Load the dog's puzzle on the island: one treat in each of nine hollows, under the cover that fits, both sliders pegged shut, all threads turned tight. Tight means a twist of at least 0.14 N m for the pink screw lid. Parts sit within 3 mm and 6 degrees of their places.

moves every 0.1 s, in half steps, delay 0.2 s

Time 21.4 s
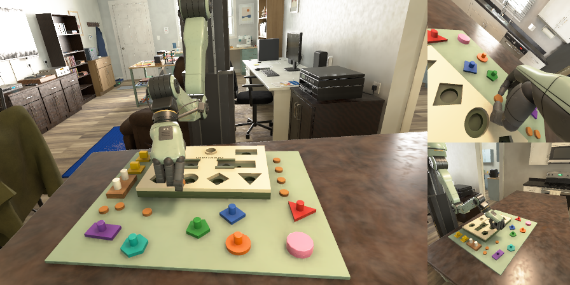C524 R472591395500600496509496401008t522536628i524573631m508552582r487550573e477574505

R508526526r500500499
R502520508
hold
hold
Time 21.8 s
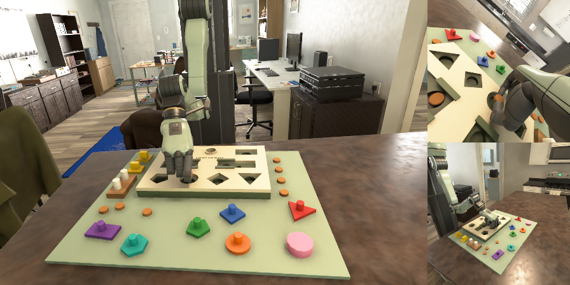C524 R475594404500600496509496401008t522536628i524573631m508552581r487550573e478577512

hold
R499500498
R498500497
hold
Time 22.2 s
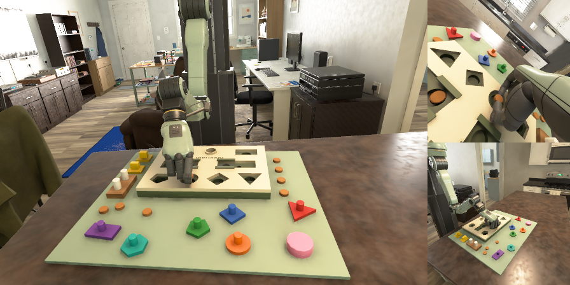C524 R475595404501600497509497400008t522536628i524573631m508552581r487550572e478577512

hold
hold
Ri500499500
Rt500501500i500499500
R500500500500502500500t500499500i500501500
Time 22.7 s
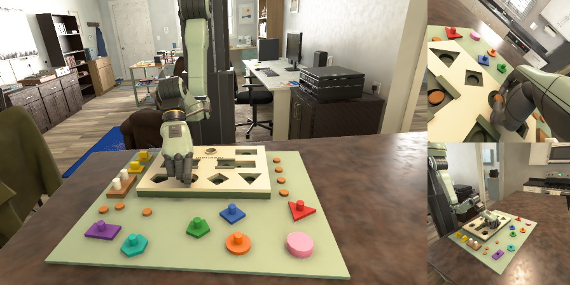C524 R474595404501600497509497400008t522536628i524573631m508552581r487550572e478577512

hold
Rt500498500i500501500
R499496498t500498500i500502500
R492484491500494500500t500494502i499506500
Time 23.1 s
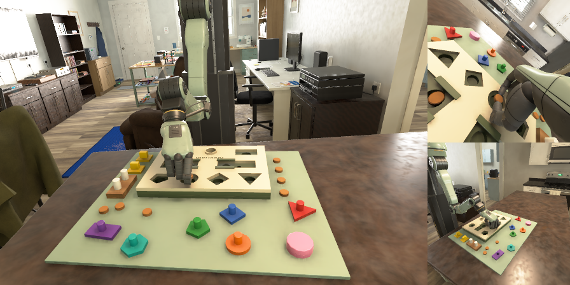C524 R474595404501600497509497400010t522535629i524574631m508552581r487550572e478577512

R479474480500488500500t500492500i499510499m500500504r500499504
R461482460500480500500t500492499i499510499m500500506r500499505
R443492440500474500500t500496499m500500506r500499506
R434498432500472500500t500499500m500500504
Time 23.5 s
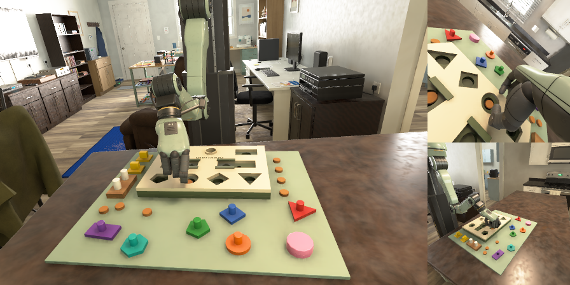C524 R470592399501600497518497402022t522526629i523583630m508552585r487549575e475574505

R433502430500472500500t500501500
R438512436498472501500t500501500r500500501
R445520444498474501500m500500501
R462532462498480501500
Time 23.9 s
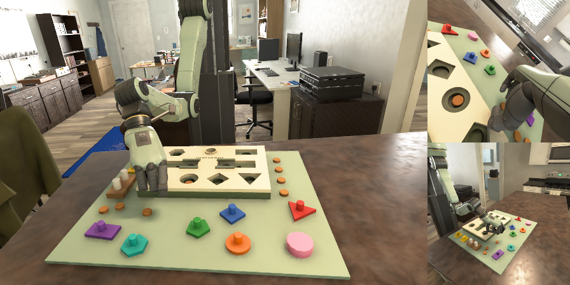C524 R456593384501600498539497408024t522526628i523586630m508552589r487549579e465564488

R480540481498486501500
R494532494
R500512500498498501500
hold
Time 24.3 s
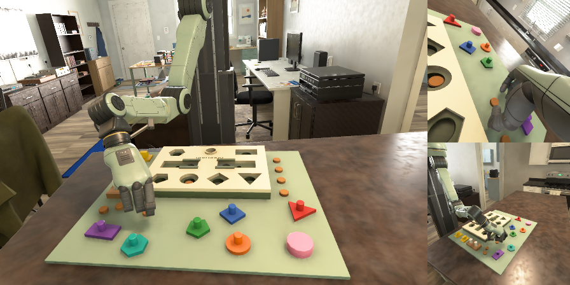C524 R450600378501600498549497413024t522526629i523586630m508552589r487549579e460559483

hold
R500510500t500501500i500499500
R499518498t500505500i500496500
R500520500i500495500
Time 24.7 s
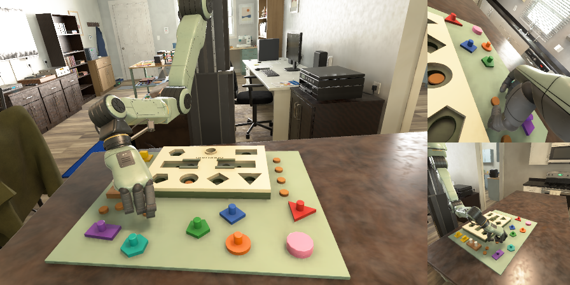C524 R450600378501600497549497413024t522526629i523586630m508552589r487549579e460560483

R500516500t500504500
R500512500t500502500i501496500
R500508500t500502500i501496500
Rt500502500i501496500
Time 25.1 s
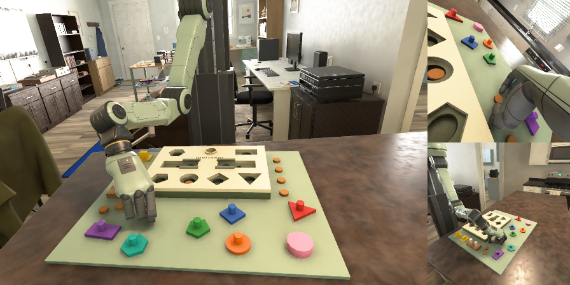C524 R450604378501600497549497413017t522531629i523581630m508552589r487549579e460560483

Rt500503500i500496500
Rt500504500i500496500
Ri500496500
Rt500504500i501496500
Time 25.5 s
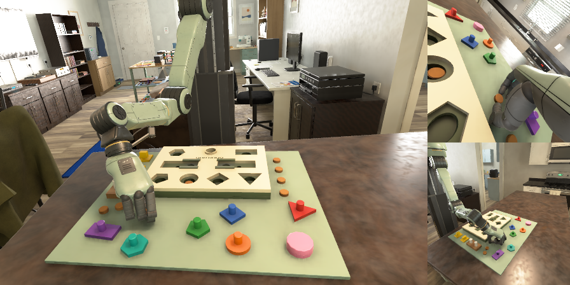C524 R450604378501600497549497413012t522533628i524576630m508552589r487549579e460560483

Rt500501500i500499500
Rm500500499r500500499
Rt500501499i500499499m500500497r500500497
R500500500t500502500i500498500m500500496r500500496
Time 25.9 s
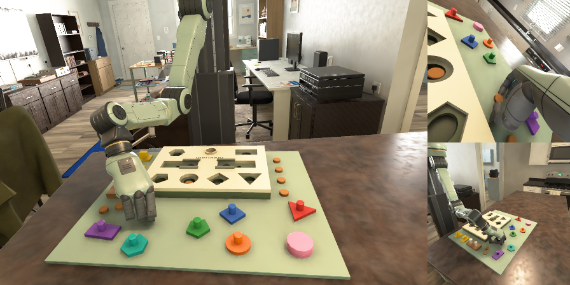C524 R450604378501600497549497413010t522534628i524574630m508552589r487549579e460560483

R503482501m500500496
R505460509500504500500t500502500m500500496r500500497
R514444529500508500500t500502499i500497499m500500497r500501497
R526442550502508499500
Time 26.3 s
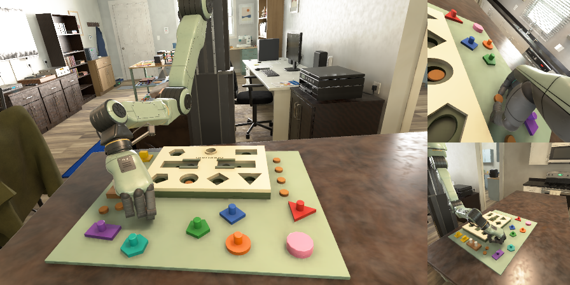C524 R450600379501600497548497412009t522535629i524574631m508552584r487549575e461560484

R537456569502508499500
R544476581500510500500t500502499m500501499
R546490589502510499500
R547498591502510499500
